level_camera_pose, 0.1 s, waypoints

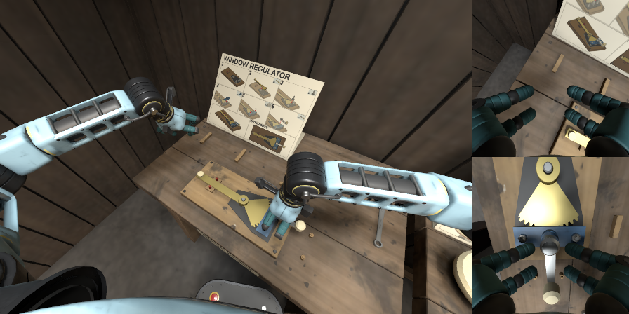R 121 499 192, -3 100 4, 56 -2 83, 36, tips 19 -27 111, 19 26 110, -19 26 111, -19 -26 111. L -179 425 468, 12 87 48, 99 -8 -11, 40, tips 19 28 112, 19 -28 112, -19 -28 112, -19 28 112. Base. Camera 1370, 0 77 63, 100 0 0
R530625298497600504556498583036t500500500i500500500m500500500r500500500 L455606367512587548599492489040t500500500i500500500m500500500r500500500 B500500500

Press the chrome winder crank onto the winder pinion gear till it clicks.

R530625298497600504556498583037i500501501r500499500 Lt500501500m500499500
